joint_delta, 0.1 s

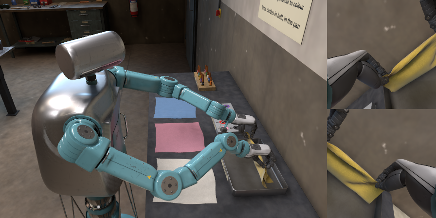R joints 60 9 -46 67 1 -55 46, 721 -96 103, 40 0 -91, 91 0 40, 0, tips 15 41 125, 22 53 126, 4 54 124. L joints 77 16 -80 64 16 -52 70, 728 96 103, 41 0 -91, -91 -1 -41, 0, tips 15 -29 123, 21 -43 123, 4 -43 123. Torso joints 314. Base. Camera 315 -850 846, 1 85 -52, 100 -2 -3

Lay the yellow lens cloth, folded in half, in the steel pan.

R486505499518515476494500t501513496i499490496m500499499 L490509501522522481490501t501493498i499503498m500500500
